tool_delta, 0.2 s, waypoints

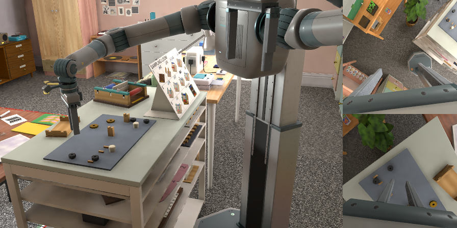R -408 589 1288, 1 100 1, -47 0 88, 41. L 183 203 837, -1 100 0, -45 0 89, 128. Base. Camera 698, -1 38 92, 100 2 0

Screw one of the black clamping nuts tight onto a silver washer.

R532455527500501495500 L500500500501499500500 B500500500
